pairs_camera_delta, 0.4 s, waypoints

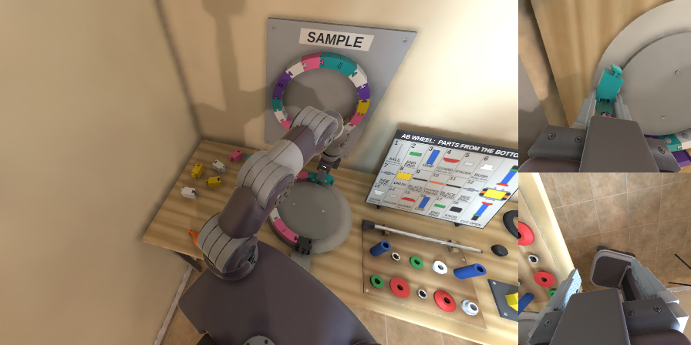R 458 487 462, 0 58 81, -25 79 -56, 94. L 270 6 872, 1 58 81, -48 72 -51, 31. Base. Head 40 54. Camera 1496, 0 -59 -81

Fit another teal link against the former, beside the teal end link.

R: position x=+0 y=+0 z=+0 | L: position x=+0 y=+9 z=+10 rotation rx=-0.2 ry=-0.1 rz=+0.1 grip=-31 | head pan=-0.2 tilt=+0.0
